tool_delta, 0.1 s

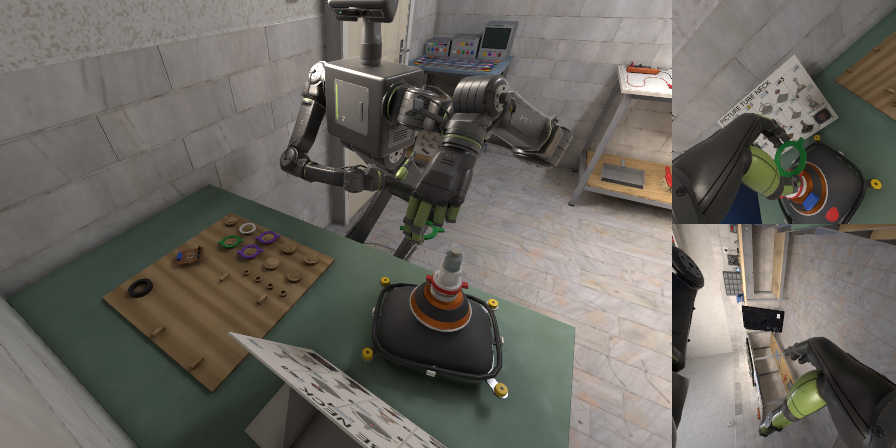R 261 477 863, 80 -34 50, 59 59 -55, 96, tips 15 -12 123, 21 106 124, 4 106 125, -13 107 122, -28 104 102. L 143 349 430, -2 100 -2, 60 3 80, 50, tips 15 -14 124, 23 -79 126, 6 -78 125, -10 -42 58, -22 -41 53. Base. Camera 650, -2 62 78, 100 3 0

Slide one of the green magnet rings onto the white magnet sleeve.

R500500500500500500500t500500500 L450505497499500506485t500493499i500503500m500503499r500500500l500500500 B500500500
